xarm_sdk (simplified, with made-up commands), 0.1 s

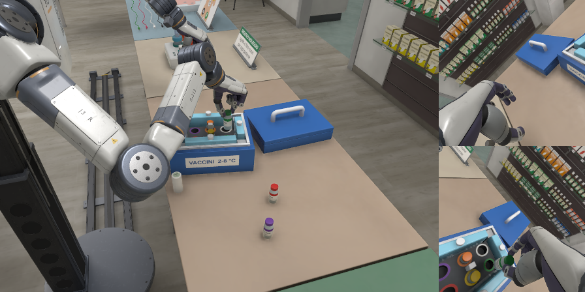R 534 -104 183, 0 -1 -100, 94 33 -1, 8, tips 15 29 124, 16 60 125, 7 44 64, -10 41 57, -22 41 51. L 520 234 193, 0 0 -100, -98 19 0, 52, tips 15 -13 125, 24 -80 125, 6 -80 125, -10 -40 66, -21 -39 59. Base. Camera 295 -889 728, 20 75 -64, 96 -27 -1
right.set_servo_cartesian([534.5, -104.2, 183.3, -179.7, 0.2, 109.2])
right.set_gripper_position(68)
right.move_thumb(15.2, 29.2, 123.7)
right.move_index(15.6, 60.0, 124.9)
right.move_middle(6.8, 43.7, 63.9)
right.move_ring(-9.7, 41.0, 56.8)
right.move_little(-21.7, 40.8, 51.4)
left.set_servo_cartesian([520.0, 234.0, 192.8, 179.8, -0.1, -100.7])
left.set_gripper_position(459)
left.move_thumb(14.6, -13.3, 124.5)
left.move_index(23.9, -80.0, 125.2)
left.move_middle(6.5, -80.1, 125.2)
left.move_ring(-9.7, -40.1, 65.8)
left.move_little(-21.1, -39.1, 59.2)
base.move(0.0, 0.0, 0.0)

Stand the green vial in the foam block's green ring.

right.set_servo_cartesian([535.0, -96.9, 174.7, -179.9, 0.1, 109.2])
right.set_gripper_position(0)
right.move_thumb(16.1, 39.1, 121.0)
right.move_index(16.6, 51.5, 122.3)
right.move_middle(6.8, 44.7, 62.3)
right.move_ring(-9.7, 41.9, 56.0)
right.move_little(-21.5, 41.3, 50.9)
left.set_servo_cartesian([519.6, 233.2, 193.1, 179.9, -0.1, -100.7])
left.set_gripper_position(457)
left.move_thumb(14.6, -13.4, 124.5)
left.move_index(23.9, -80.4, 125.2)
left.move_middle(6.6, -80.9, 125.1)
left.move_ring(-9.7, -40.2, 65.0)
left.move_little(-21.4, -39.5, 58.9)
base.move(0.0, 0.2, 0.0)
